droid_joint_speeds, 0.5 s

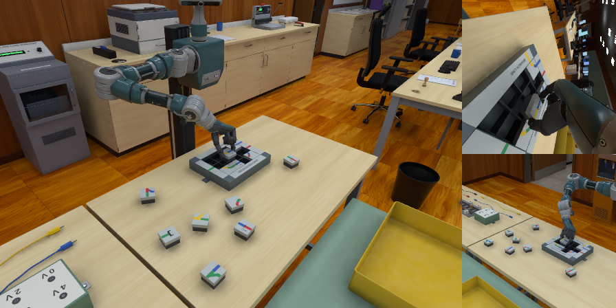R joints 75 90 -86 118 106 -41 -81, 461 -295 922, 52 -10 -85, 7 99 -8, 26, tips 16 19 124, 16 75 126, 6 45 62, -10 43 56, -22 41 51. Torso joints 663. Base. Camera 1041 -1070 1515, -50 69 -53, 79 61 4

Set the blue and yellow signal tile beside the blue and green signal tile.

[-0.08, 0.00, -0.04, -0.01, 0.03, 0.16, -0.09, 0.87, 0.000, 0.000, 0.000, 0.000, 0.000, 0.000, 0.000, 0.000, 0.000, 0.000, 0.000, 0.000, 0.000, 0.000, 0.000, 0.000, 0.000, 0.000, -0.002]
